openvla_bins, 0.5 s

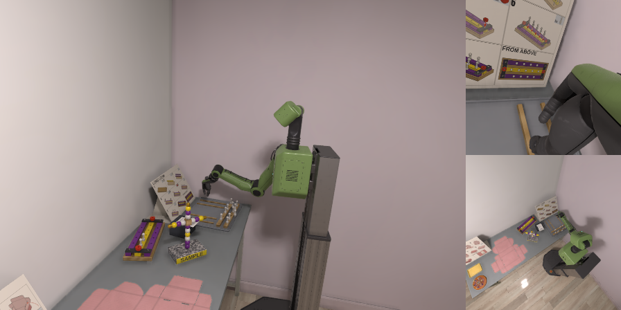R -185 268 1953, -6 96 27, -59 -25 77, 9, tips 15 29 124, 15 64 126, 7 43 74, -10 41 66. Base. Camera 895, 6 -96 -26

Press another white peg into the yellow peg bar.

209 154 88 135 118 128 26 128 128 128 128 128 128 128 128 128 128 128 128 128 128 128
